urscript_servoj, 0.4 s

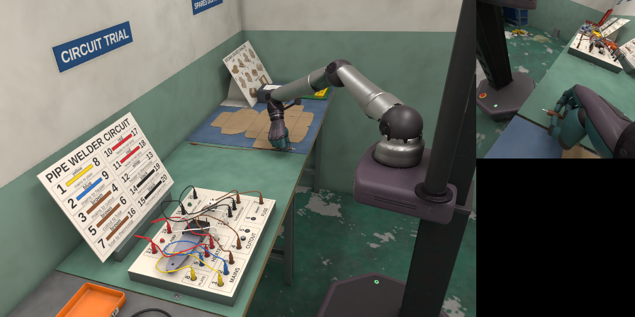R joints 43 80 35 46 -15 96 -115, 510 -220 800, -34 -7 -94, -20 98 0, 0, tips 18 35 106, 19 56 108, 6 43 66, -10 41 59, -21 40 53. Torso joints 679. Base. Camera -59 1083 1591, 46 -73 -50, -86 -50 -7
servoj([0.7443, 1.4045, 0.6141, 0.7990, -0.2606, 1.6775, -1.9990])
rq_move(255)
set_thumb([0.018, 0.035, 0.106])
set_index([0.019, 0.056, 0.108])
set_middle([0.006, 0.043, 0.066])
set_ring([-0.010, 0.041, 0.059])
set_little([-0.021, 0.040, 0.053])
set_torso([0.679])
set_base([0.000, 0.000, 0.0000])

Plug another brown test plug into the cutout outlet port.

servoj([0.7958, 1.3260, 0.6398, 0.9060, -0.2485, 1.6264, -2.0234])
set_thumb([0.018, 0.037, 0.104])
set_index([0.019, 0.053, 0.106])
set_middle([0.006, 0.044, 0.065])
set_ring([-0.011, 0.041, 0.058])
set_base([0.000, 0.000, -0.0001])
